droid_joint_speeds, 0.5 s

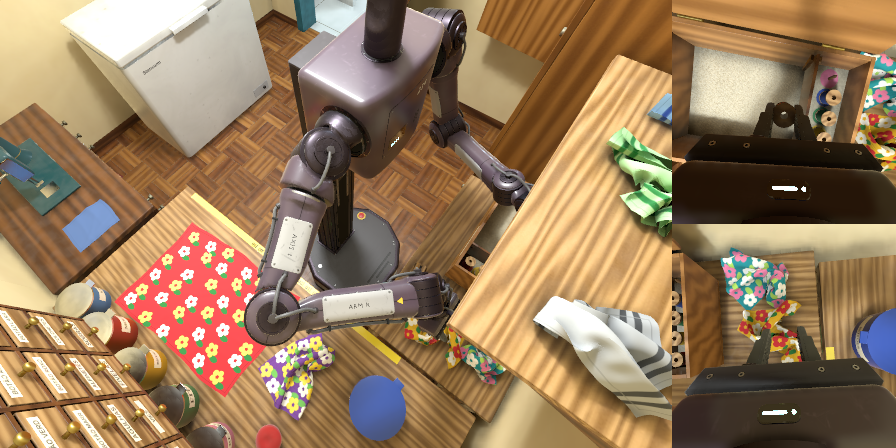R joints 59 69 -79 119 -54 -38 125, 488 -257 1014, 50 0 -87, 0 -100 0, 37. L joints 17 6 -30 98 11 -91 24, 554 81 1006, 38 4 -92, 8 -100 0, 27. Torso joints 878. Base. Camera 341 -485 1879, -28 31 -91, 79 62 -4

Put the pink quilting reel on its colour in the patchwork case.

[0.00, 0.00, 0.00, 0.01, 0.00, 0.00, 0.01, 0.67, 0.47, -0.39, -0.05, -0.79, -0.06, 0.21, 0.00, 0.79, 0.000, 0.000, 0.000, 0.000]
